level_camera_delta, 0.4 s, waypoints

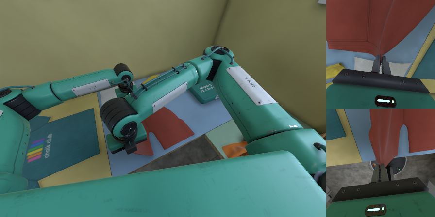R -119 423 134, -9 100 -4, 89 10 45, 3. L -199 500 417, -10 99 -4, -89 -10 -45, 6. Base. Head -8 52. Camera 584, 0 79 61, 100 0 0

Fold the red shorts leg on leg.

R553473526496499506499 L528486514497500506501 B500500500
